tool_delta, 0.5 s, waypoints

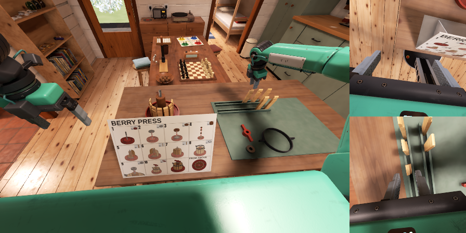R 483 444 593, 34 94 2, 8 0 -100, 32. L -320 280 196, 0 100 0, 100 0 9, 110. Base. Camera 617, 0 79 61, 100 0 0

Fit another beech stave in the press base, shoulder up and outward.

R506499506501500500500 L500500500501500502500 B500500500
